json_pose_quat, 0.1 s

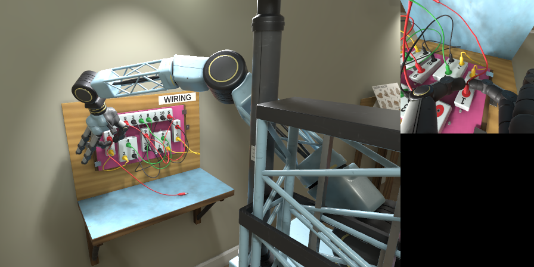R -154 889 997, 33 38 -86, -94 8 -33, 5, tips 0 -16 158, 30 125 157, 0 13 160, -30 125 157. Base. Camera -499 -143 1342, 58 76 -29, 79 -61 -1
{"arm": {"position": [-0.154, 0.889, 0.997], "rotation": [0.261, -0.676, 0.689, 0.019], "gripper": 0.005, "thumb": [0.000, -0.016, 0.158], "index": [0.030, 0.125, 0.157], "middle": [0.000, 0.013, 0.160], "ring": [-0.030, 0.125, 0.157]}, "base": [0.000, 0.000, 0.000]}

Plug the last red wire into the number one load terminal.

{"arm": {"gripper": 0.000, "thumb": [0.000, -0.012, 0.158], "middle": [0.000, 0.008, 0.160], "ring": [-0.030, 0.124, 0.157]}}
